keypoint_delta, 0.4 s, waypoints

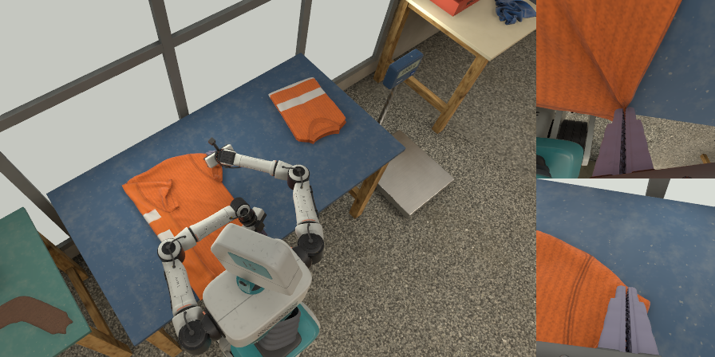R -229 1638 1050, -41 74 54, 79 0 61, 2. L 38 1654 626, 41 89 -19, 47 -2 88, 2. Base. Camera 1684, 2 87 49, 100 -3 0

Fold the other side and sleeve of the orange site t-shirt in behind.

R507476503502500501494500496 L495488490497501496500501505 B500500500
